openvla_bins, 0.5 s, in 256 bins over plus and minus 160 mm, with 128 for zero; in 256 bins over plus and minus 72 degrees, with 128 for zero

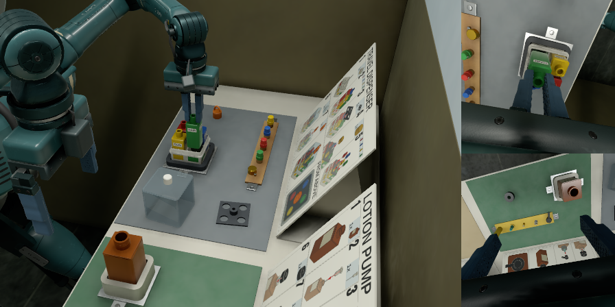R -213 51 619, -1 78 62, 23 -60 76, 110. L -84 -86 1079, -1 79 61, -98 -14 17, 15. Base. Camera 743, 1 -79 -62

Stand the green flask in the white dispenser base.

128 128 128 128 128 128 255 128 150 145 128 128 128 18 128 128 128
